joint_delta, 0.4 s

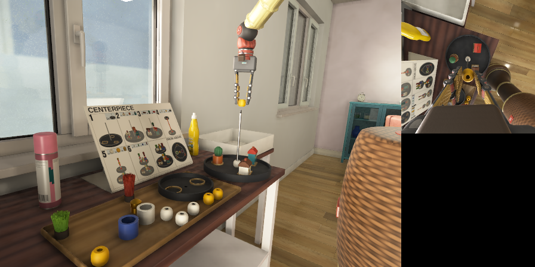R joints 33 29 25 67 0 59 42, 617 -374 313, 0 1 -100, -97 -26 0, 31. Torso joints 328. Base. Camera 198 611 361, 53 -83 -19, -84 -54 4

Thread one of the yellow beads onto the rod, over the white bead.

R495499518516498460506498
